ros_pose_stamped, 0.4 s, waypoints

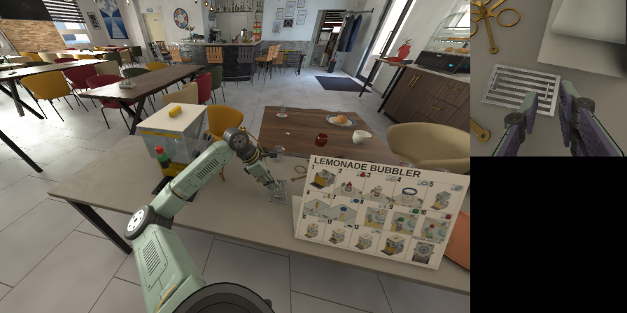R 633 -228 111, -12 -58 -81, -98 20 0, 24. Base. Camera 241 -14 578, 77 -13 -62, -16 -99 0
pose: {position: {x: 0.6329, y: -0.2284, z: 0.1114}, orientation: {x: 0.602, y: -0.735, z: 0.196, w: 0.243}}
gripper: {position: 0.0240}
base: {forward: 0.0000, left: 0.0000, turn_left: 0.000}

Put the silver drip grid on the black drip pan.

pose: {position: {x: 0.6291, y: -0.2583, z: 0.0843}, orientation: {x: 0.528, y: -0.786, z: 0.180, w: 0.268}}
